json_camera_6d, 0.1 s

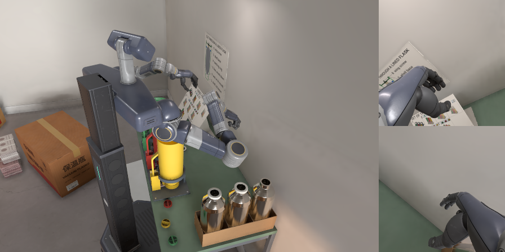R 203 13 1389, -1 84 54, 92 -20 32, 78, tips 15 0 125, 24 93 125, 6 93 125, -10 40 66, -22 39 59. L 12 -225 1513, 32 68 66, -87 48 -8, 33, tips 15 -23 124, 21 -71 125, 4 -71 125, -13 -72 122, -27 -73 109. Base. Camera 1779, 2 -82 -57
{"right": {"position": [0.203, 0.013, 1.389], "rotation": [-0.381, -0.504, 0.775, 0.925, -0.200, 0.324], "gripper": 0.078, "thumb": [0.015, 0.000, 0.125], "index": [0.024, 0.093, 0.125], "middle": [0.006, 0.093, 0.125], "ring": [-0.010, 0.040, 0.066], "little": [-0.022, 0.039, 0.059]}, "left": {"position": [0.012, -0.225, 1.513], "rotation": [0.368, 0.548, -0.752, -0.873, 0.481, -0.077], "gripper": 0.033, "thumb": [0.015, -0.023, 0.124], "index": [0.021, -0.071, 0.125], "middle": [0.004, -0.071, 0.125], "ring": [-0.013, -0.072, 0.122], "little": [-0.027, -0.073, 0.109]}, "base": [0.000, 0.000, 0.000]}

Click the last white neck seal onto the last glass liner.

{"right": {"position": [0.201, 0.012, 1.388], "rotation": [-0.380, -0.504, 0.775, 0.925, -0.203, 0.322], "gripper": 0.078, "thumb": [0.015, 0.000, 0.125], "index": [0.024, 0.093, 0.125], "middle": [0.006, 0.093, 0.125], "ring": [-0.010, 0.040, 0.066], "little": [-0.021, 0.040, 0.059]}, "left": {"position": [0.010, -0.225, 1.512], "rotation": [0.368, 0.548, -0.751, -0.873, 0.483, -0.075], "gripper": 0.033, "thumb": [0.015, -0.022, 0.125], "index": [0.021, -0.071, 0.125], "middle": [0.004, -0.071, 0.125], "ring": [-0.013, -0.072, 0.122], "little": [-0.028, -0.073, 0.109]}, "base": [0.016, -0.007, 0.024]}
